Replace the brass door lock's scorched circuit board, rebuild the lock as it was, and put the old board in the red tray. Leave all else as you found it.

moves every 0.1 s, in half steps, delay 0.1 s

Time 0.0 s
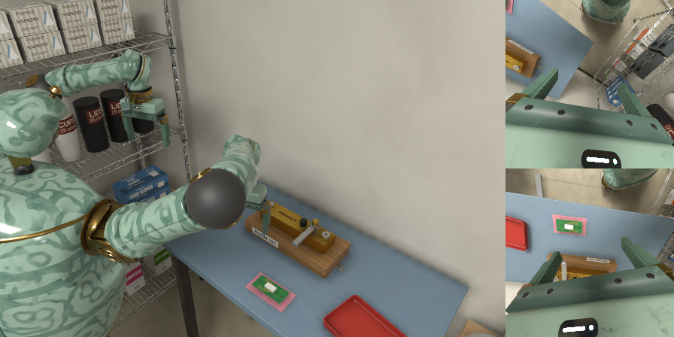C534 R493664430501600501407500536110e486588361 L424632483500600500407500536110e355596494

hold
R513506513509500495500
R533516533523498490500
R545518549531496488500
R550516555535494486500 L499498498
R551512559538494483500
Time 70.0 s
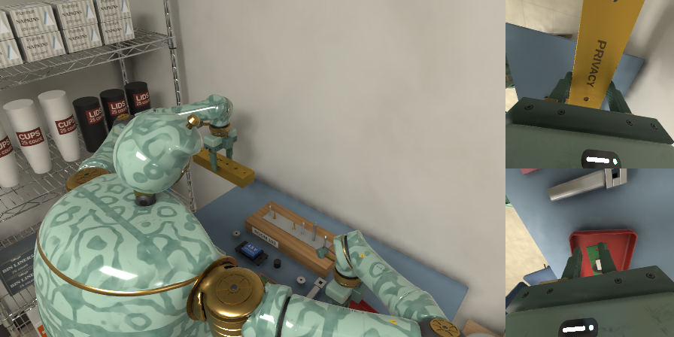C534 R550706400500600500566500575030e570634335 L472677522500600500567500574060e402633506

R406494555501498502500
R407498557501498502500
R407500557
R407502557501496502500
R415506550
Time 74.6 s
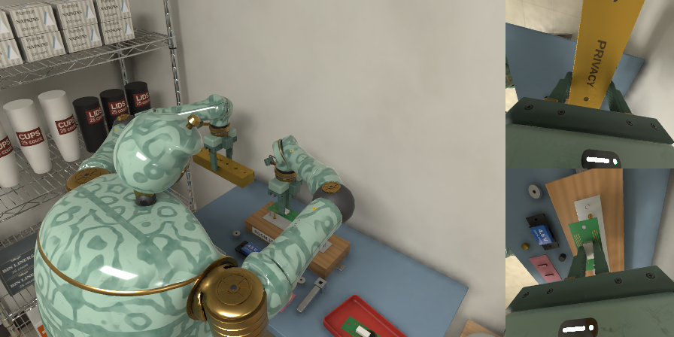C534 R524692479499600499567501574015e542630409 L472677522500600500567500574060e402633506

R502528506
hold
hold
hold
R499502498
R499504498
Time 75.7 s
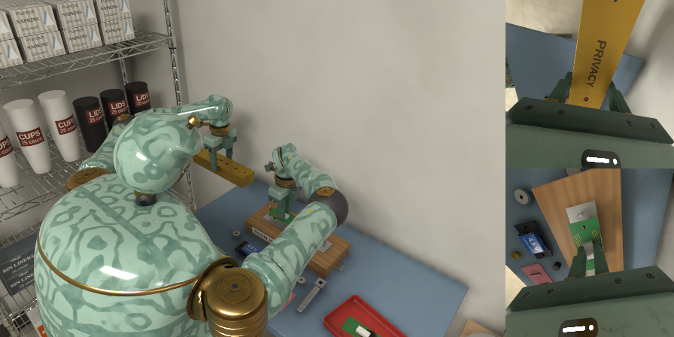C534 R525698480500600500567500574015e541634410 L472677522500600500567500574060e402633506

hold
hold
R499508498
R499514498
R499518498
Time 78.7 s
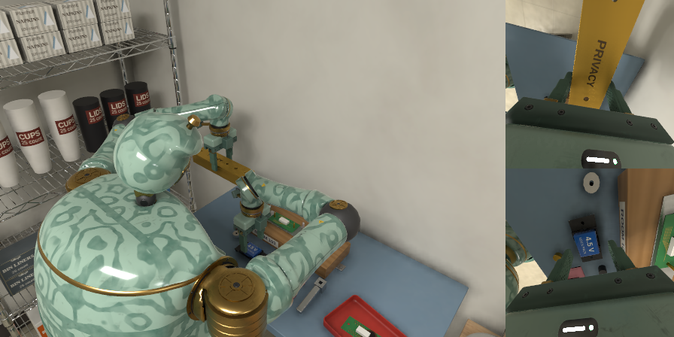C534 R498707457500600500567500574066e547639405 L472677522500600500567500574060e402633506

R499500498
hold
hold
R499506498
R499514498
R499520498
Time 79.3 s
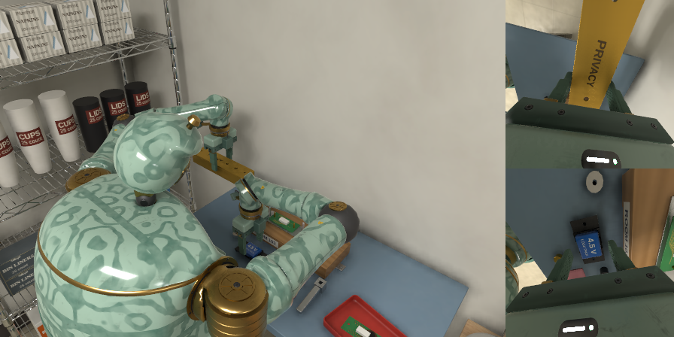C534 R498709457500600500567500574066e547641405 L472677522500600500567500574060e402633507

R499524498
R499526498
R499524498
R500516500
R500508500
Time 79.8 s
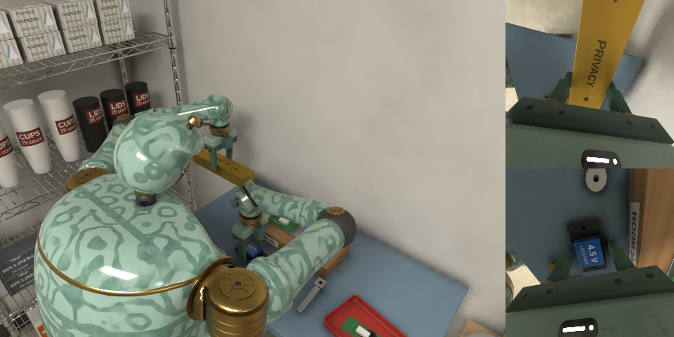C534 R498716457500600500567500574066e546644405 L472677522500600500567500574060e402633507

hold
hold
R500498497500500500493
hold
R499500498500500500493
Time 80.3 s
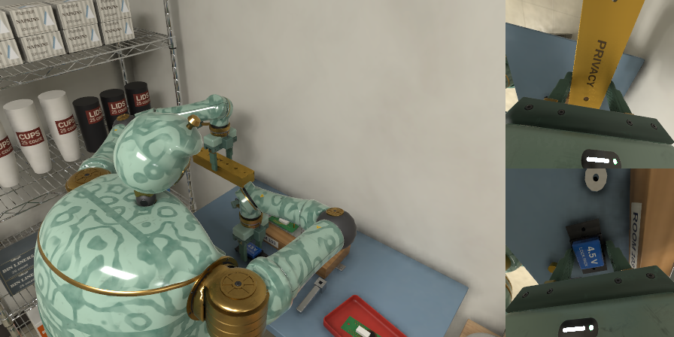C534 R498716457500600500567500574059e546645405 L472677522500600500567500574060e402633507

hold
R499498498500500500493
hold
R499494498
R500476500
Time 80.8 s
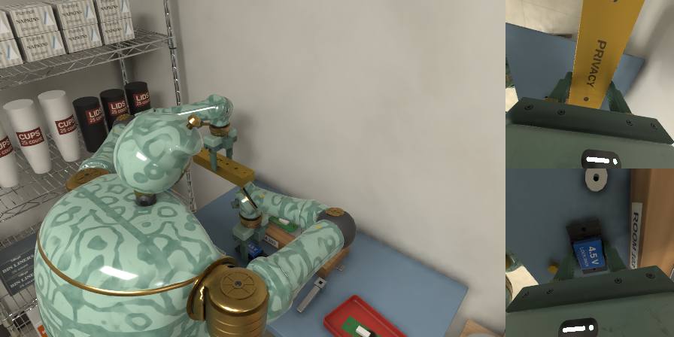C534 R498716457500600500567501574049e546645405 L472677522500600500567500574060e402633507

R504452502500500500493
R513430510500500500504
R525418519
R540424532
R553436545
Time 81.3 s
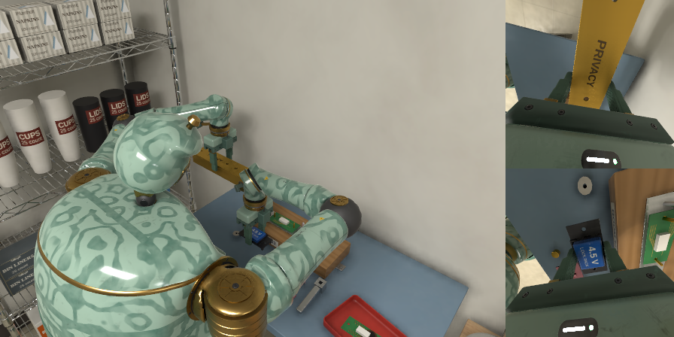C534 R503698461499600500567501574049e547633405 L472677522500600500567500574060e402633507

R564454554
R568472559502502499500
R568490559
R564506554
R545520536
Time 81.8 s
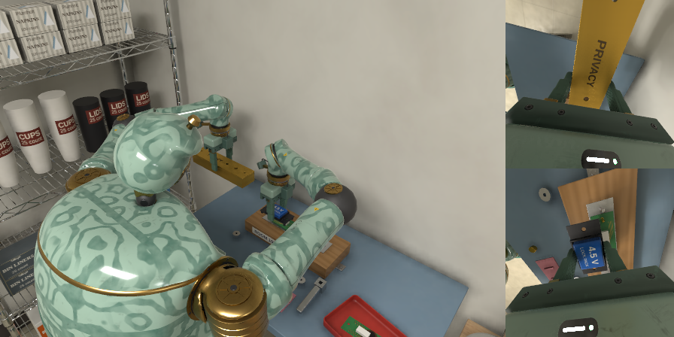C534 R520691476499600500567501574049e544629407 L472677522500600500567500574060e402633507

R525526519
R511516507
hold
hold
R498500497
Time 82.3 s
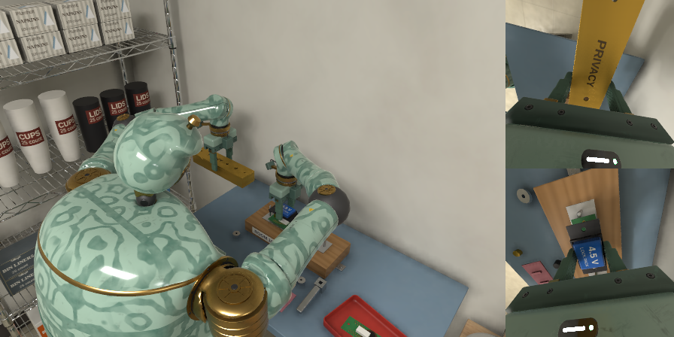C534 R525695480500600500567500574049e541632410 L472677522500600500567500574060e402633506

R499500498
R499500498
hold
hold
R499498498
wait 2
R499500498
R497504500
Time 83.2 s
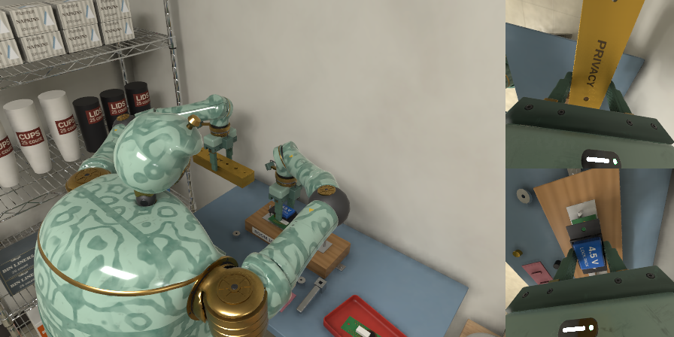C534 R525696480500600500567500574049e541632410 L472677522500600500567500574060e402633507

R497506500
R499506498
R500508497
R500508497
R499504498
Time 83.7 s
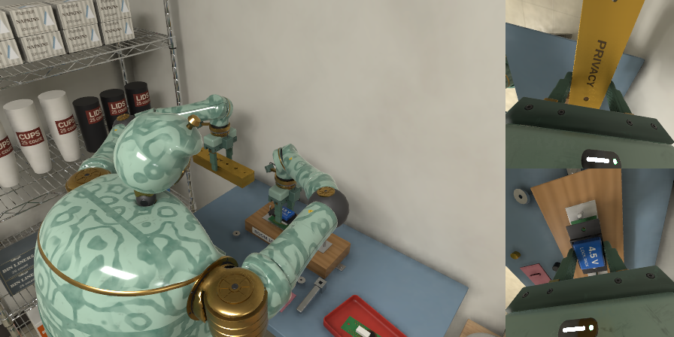C534 R525698480500600500567500574049e541633410 L472677522500600500567500574060e402633507

hold
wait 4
R500496497
hold
hold
hold
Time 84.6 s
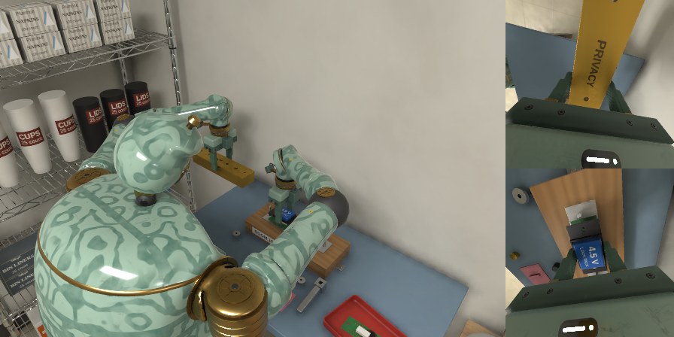C534 R525699480500600500568500574049e541634410 L472677522500600500567500574060e402633507

R499504498
R499510498
R499512498
R499510498
R499510498
R499508498
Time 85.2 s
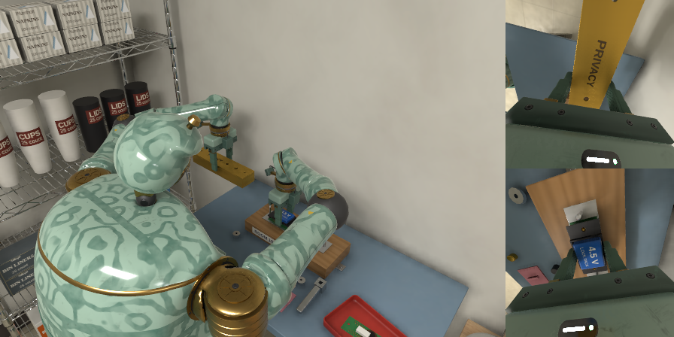C534 R525702480500600500568500574049e541636410 L472677522500600500567500574060e402633507

R500504497
hold
hold
hold
R499500498500500500517
hold
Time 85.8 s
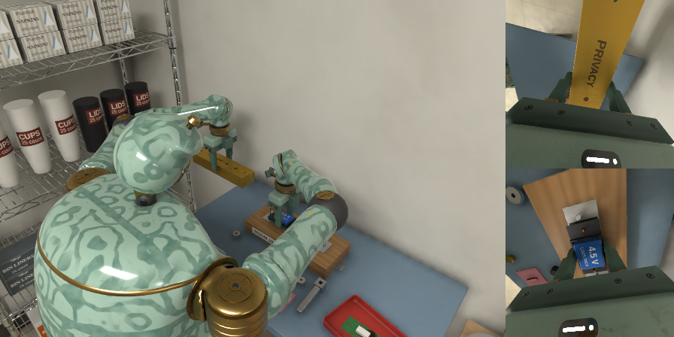C534 R525703480500600500567500574050e541636410 L472677522500600500567500574060e402633506

hold
hold
R499488498
R499468498
R502454493500496500497
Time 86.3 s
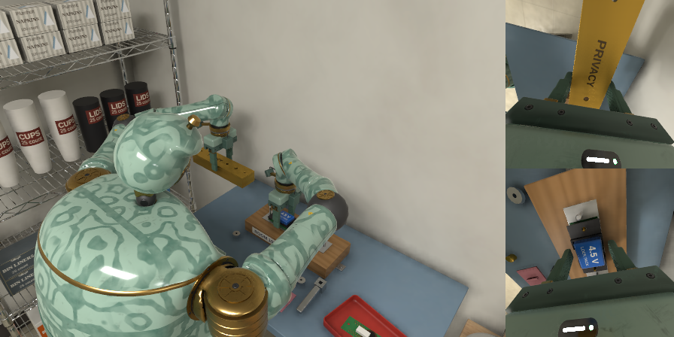C534 R525700479500600500568500574066e541634410 L472677522500600500567500574060e402633506

R503452485500490500500
R506458462500484500493
R513466435500474500500e552478450
R515478415500468500492 L511494489
R517490404498466501500 L531494471
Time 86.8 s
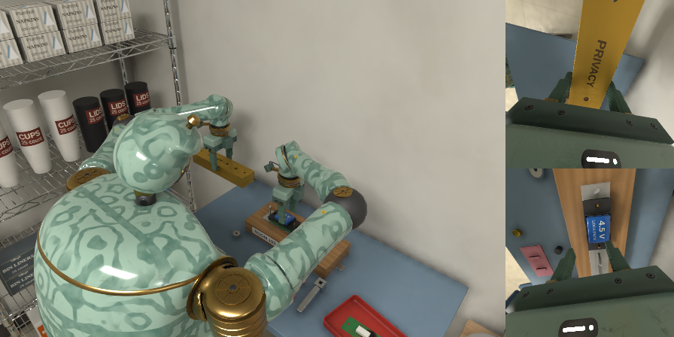C534 R527690469500600501555499584048e548628403 L472677522500600500567500574060e402633506

R517500401498466501493 L553496454
R518510403498466501500 L569498439
R518522405498466501494 L580496430
R516532407498466501500 L583496428
R514546413498466501500 L582498426
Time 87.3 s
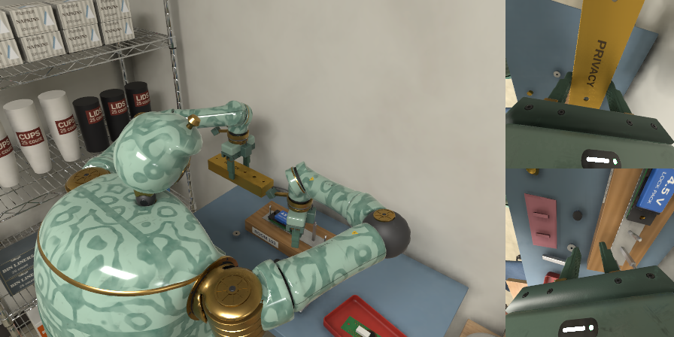C534 R532694441500600501522499598035e565627378 L492678505499600500567500575060e420631504

R512562427499466498500 L582498429
R508568448499468498500 L582498429
R502562470498474501500 L582498429
R499544486498484501500 L583498428
R499518496 L583500428
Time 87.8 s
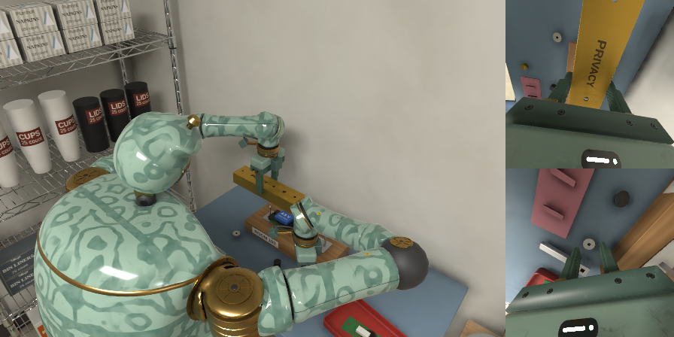C534 R534710429500600500496500600035e568634369 L515678485499600500567501574060e444629495

R499504498500498500500 L580500430
L574502435
R499498498 L556510449
L532522470
L513536487
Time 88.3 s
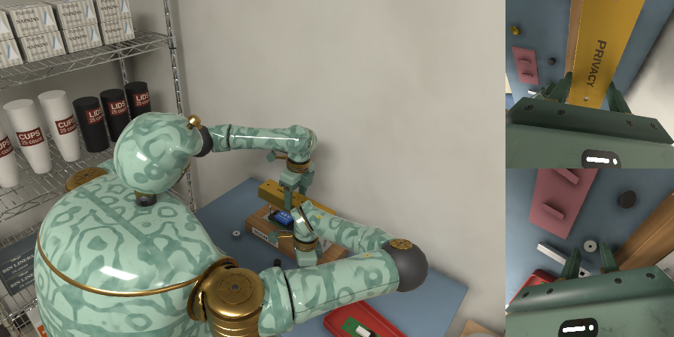C534 R534711429500600500495500600035e568634370 L532682470499600500567500574060e461631481

L503548498
L500540500
L497516500
L497500500
hold
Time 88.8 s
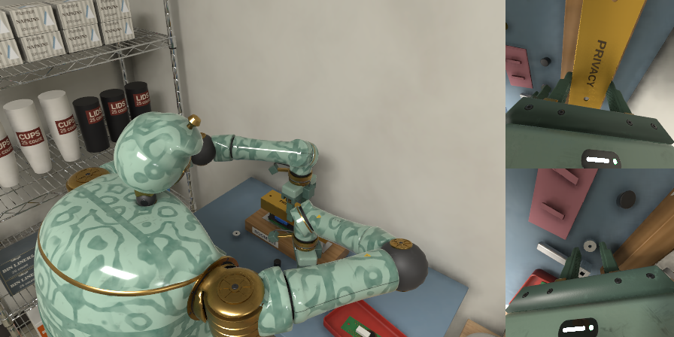C534 R534711429500600500495500600035e568634370 L533690470500600500567500574060e461636480

hold
L500498500
L498502501
L497510500
L497518500
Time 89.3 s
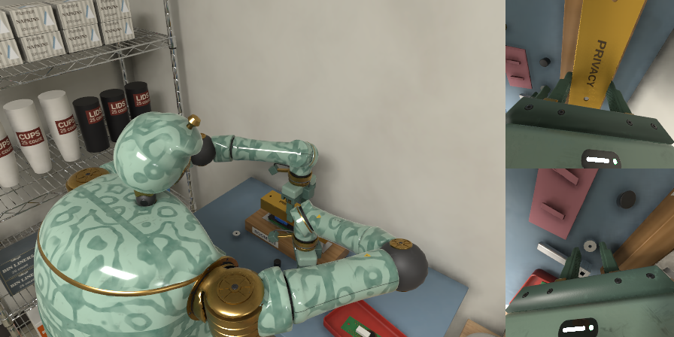C534 R534711429500600500495500600035e568634369 L533691470500600500567500574060e461637480

L499520498
L499518498
L499518498
L497520500
L499520498
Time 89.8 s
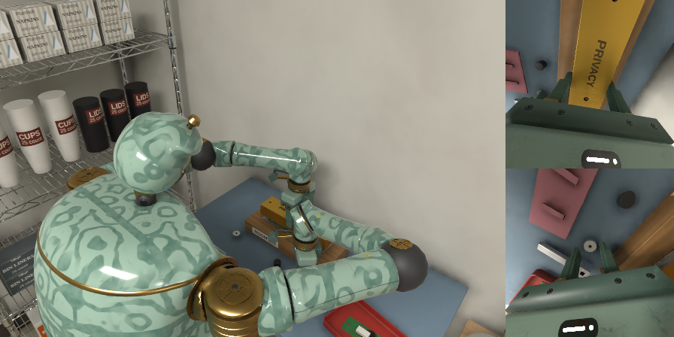C534 R534711429500600500495500600035e568634369 L533697470500600500567500574060e461640480

L500518500
L499514498
L499508498
hold
hold
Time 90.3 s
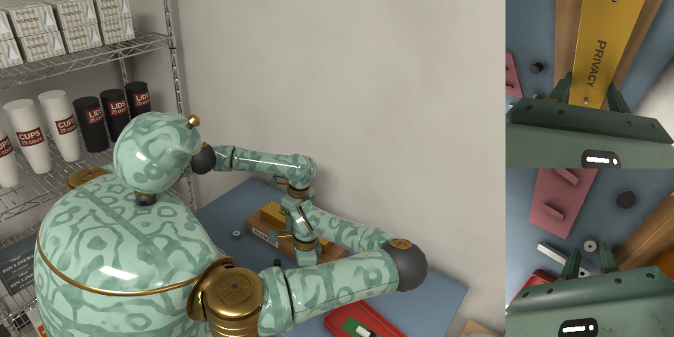C534 R534711429500600500495500600035e568634369 L533702470500600500567500574060e461643480

hold
L499502498500500500518
hold
hold
hold
L498488501
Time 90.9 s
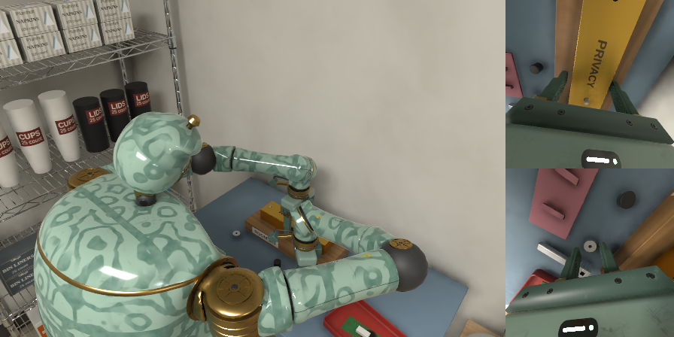C534 R534711429500600500495500600035e568634370 L533702470500600500567500574078e461643480

L498466501
L490454500502492499494
L473460501500478500500
L446470506500460500487
L420480511500442500500
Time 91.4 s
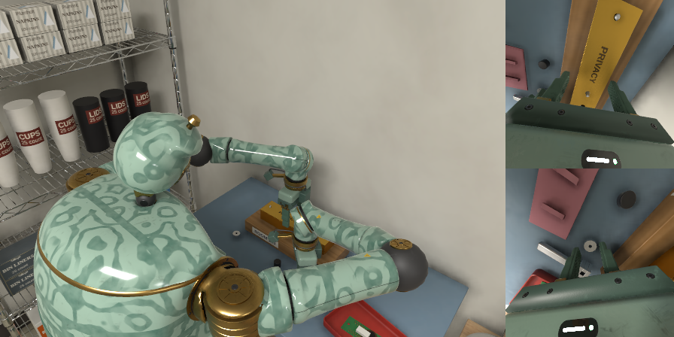C534 R534711429500600500495500600035e568634369 L529694471500600500558500582061e458638483

L400490511498432501488
L393500512498430501500
L393512512498428501488
L395524511498428501500
L403542509498428501500
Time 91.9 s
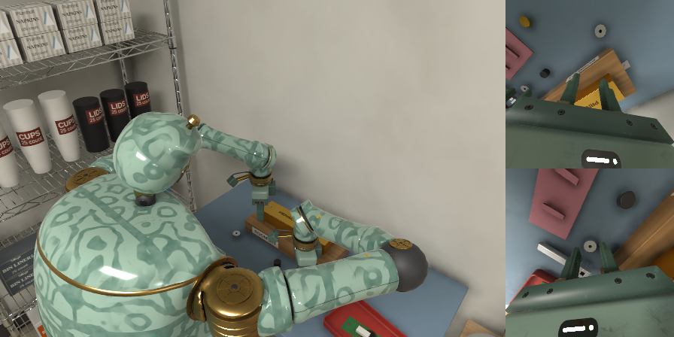C534 R534711429500600500495500600035e568634369 L502694474500600501497499600037e437631499

L416562509498428501500
L438570508498434501500
L462568504500446500500
L483550501500464500500
L494524499500484500500
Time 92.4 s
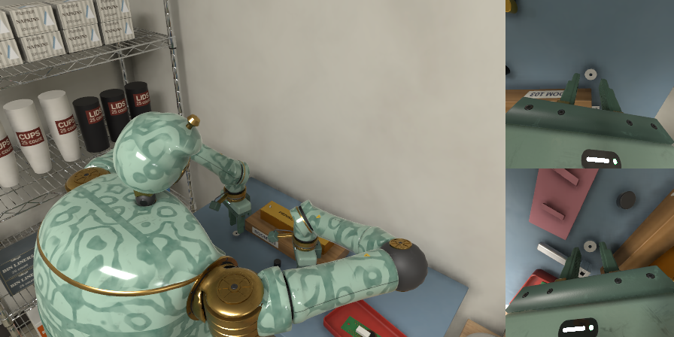C534 R534711429500600500495500600035e568634369 L485711476500600500440500580037e421636504

hold
hold
hold
R500506500 L500506500
R500514500 L500514500
R499520498 L500520500
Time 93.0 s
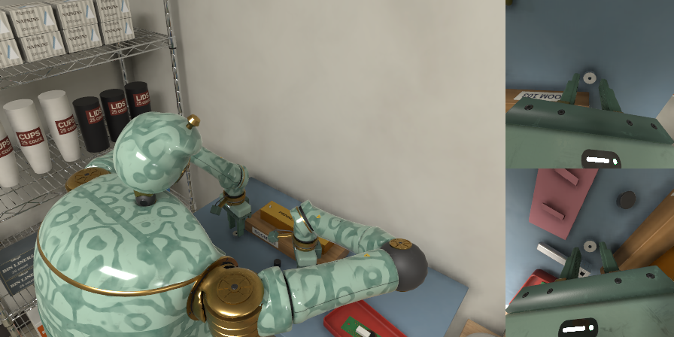C534 R534712429500600500495500600035e568634370 L485713476500600500439500579037e421637504

R499520498 L500520500
R500514500 L499514498
R500508500502500499465 L499508498500500500463
hold
hold
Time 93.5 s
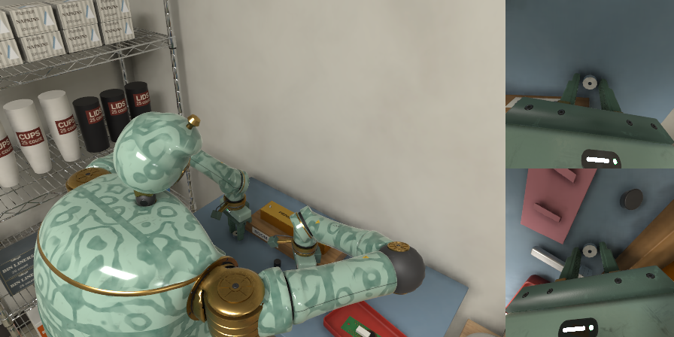C534 R534716429500600500495500600027e568637370 L485717476500600500439500579023e422640504

hold
R500496500 L500496500500498500500
R500478500500492500500 L500474500500488500500
R502454503500482500500 L503446500500476500500
R510436513500468500500 L511430504500460500500
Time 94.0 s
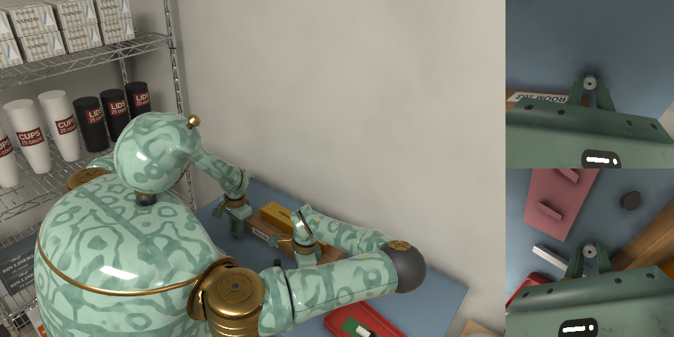C534 R534713429500600500491500600023e568636370 L485713476500600500434500575022e421638504

R520428525498454501500 L522424508500448500500
R532432538498448501500 L537428515500442500500
R538440546500448500500 L550438522500442500500
R544450554500448500500 L561450526500442500500
R548460559500448500500 L568460529500442500500
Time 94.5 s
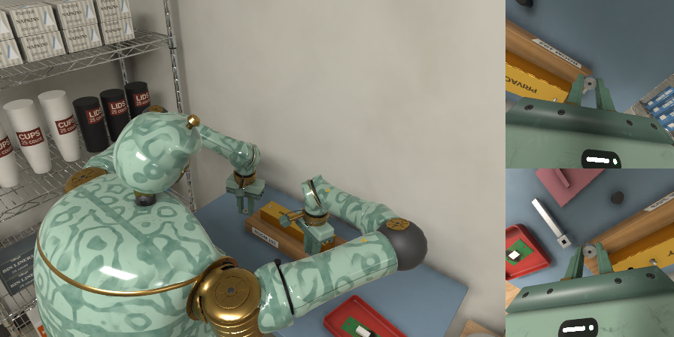C534 R543694440500600500445500583023e566622374 L497694481499600500404499527022e429622501

R548472559500450500500 L573474529500442497500
R544482557502454499500 L570488529500446497500
R532494541502466499500 L553504522502458499500
R518506524502478499500 L534514514502472499500
R507508509 L515510506502488499500
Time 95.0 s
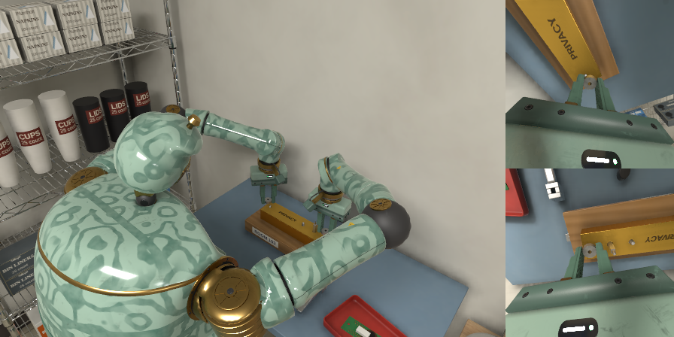C534 R553691453500600500419500558023e562621383 L513692488500600500401500483022e442621494

hold
R499500498500498500500
L499500498500500500500
R499500498500500500500
hold
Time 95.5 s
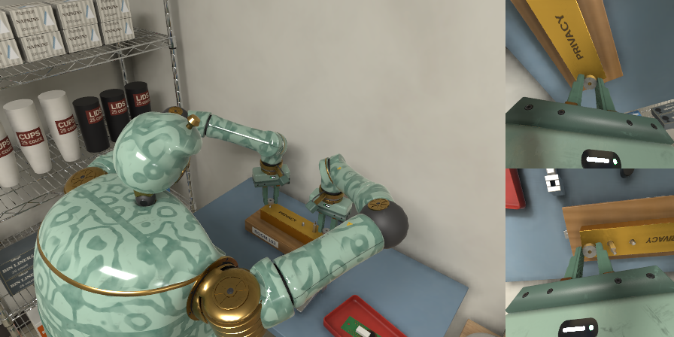C534 R554691453500600500418500557023e561621383 L513692488500600500402500482022e443621494

R500500500 L497500500
R500504500 L498504501
R498510501 L498510501
R500512500 L499512498
R499512498 L499512498
R499510498 L499510498
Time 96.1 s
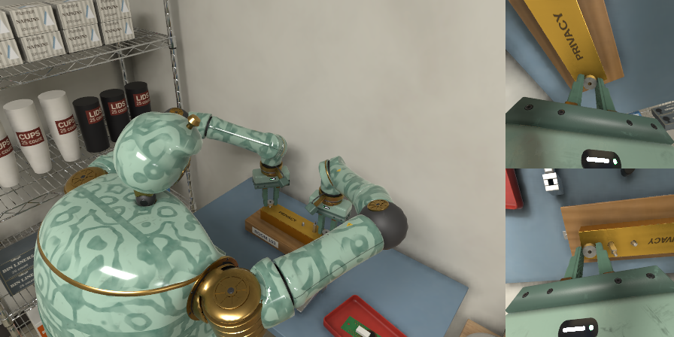C534 R554693454500600500418500557023e562622384 L513694488500600500402500482022e443622494

hold
hold
R499504498500550500500 L500504500500548500500
R499504498500600500500 L500504500500598500500
R499504498500616500500 L500504500500616500500
